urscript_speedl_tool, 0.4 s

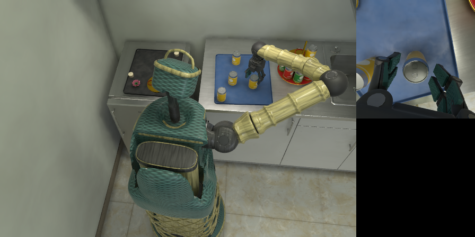R 346 1510 1270, 0 100 -1, 75 0 -66, 72. Base. Camera 1602, -6 83 55, 100 8 0

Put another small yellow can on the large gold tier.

speedl(in_tool([-0.002, -0.002, 0.015, 0.00, -0.01, 0.00]), a=5)
rq_move(229)
set_base([0.000, 0.000, 0.000])
